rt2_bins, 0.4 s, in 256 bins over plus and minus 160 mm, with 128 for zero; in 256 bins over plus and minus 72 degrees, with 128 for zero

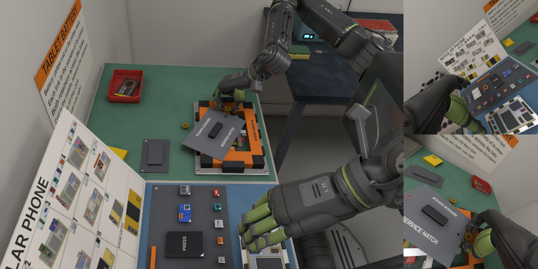R 424 -212 44, 0 2 -100, 91 -42 -1, 25, tips 15 27 124, 24 67 126, 7 67 126, -10 40 66, -21 39 60. L 409 296 248, 0 0 -100, -100 0 0, 96, tips 15 12 123, 21 -106 124, 4 -106 125, -13 -107 122, -28 -104 102. Base. Camera 575 534 710, -7 -68 -73, -100 3 7

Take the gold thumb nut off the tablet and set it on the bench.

0 128 128 128 127 129 45 189 128 128 128 128 128 128 128 128 128 128 128 128 128 128 128 128 128 128 128 128 128 0 128 128 128 128 128 128 128 128 128 128 128 128 128 128 128 128 128 128
